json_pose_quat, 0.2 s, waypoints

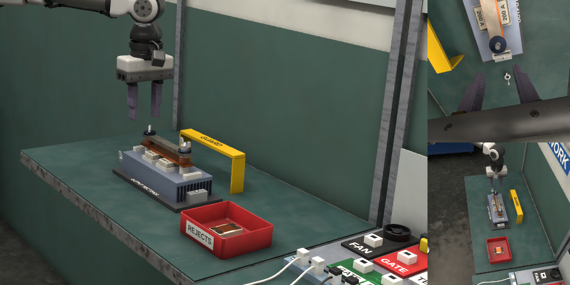R 767 70 912, 0 0 -100, -100 -8 0, 42. Camera 132 -1244 1310, 50 81 -30, 86 -51 5
{"arm": {"position": [0.767, 0.070, 0.912], "rotation": [0.001, -0.736, 0.677, 0.001], "gripper": 0.042}}

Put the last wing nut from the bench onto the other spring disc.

{"arm": {"position": [0.758, 0.119, 0.895], "rotation": [-0.001, -0.736, 0.677, 0.004]}}
